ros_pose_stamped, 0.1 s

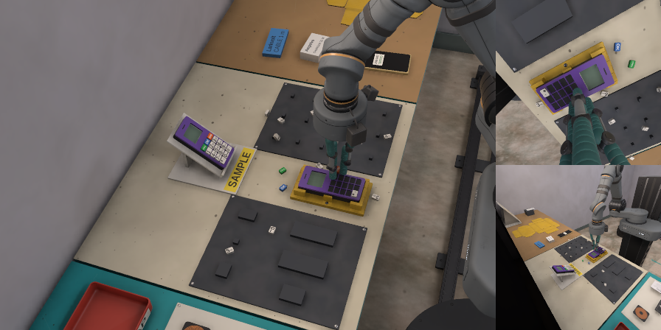R 431 -79 839, 0 0 -100, 97 25 0, 13. Camera 265 735 1830, 27 -59 -76, -94 -34 -7
pose: {position: {x: 0.4307, y: -0.0792, z: 0.8389}, orientation: {x: -0.611, y: -0.792, z: 0.001, w: 0.000}}
gripper: {position: 0.0134}

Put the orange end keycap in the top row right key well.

pose: {position: {x: 0.4317, y: -0.0712, z: 0.8369}, orientation: {x: -0.518, y: -0.856, z: 0.001, w: 0.000}}
gripper: {position: 0.0102}
